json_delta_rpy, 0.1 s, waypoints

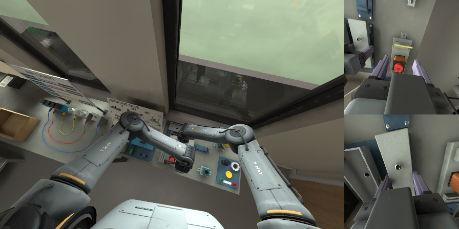R 358 -49 26, 0 0 -100, -99 11 0, 58. L 197 -51 132, 0 0 -100, -99 15 0, 66. Base. Head 8 69. Camera 215 8 967, 36 5 -93, 14 -99 0

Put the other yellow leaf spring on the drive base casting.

{"right": {"position": {"x": 0.7, "y": 0.3, "z": 0.0}, "rotation": {"roll": 0.1, "pitch": -0.2, "yaw": -0.3}, "grip": 0.51}, "left": {"position": {"x": 7.9, "y": 77.5, "z": 9.4}, "rotation": {"roll": 0.1, "pitch": 0.0, "yaw": 0.0}}, "base": {"forward": 0.6, "left": -0.6, "turn_left": 0.0}, "head": {"pan": -0.6, "tilt": -0.2}}
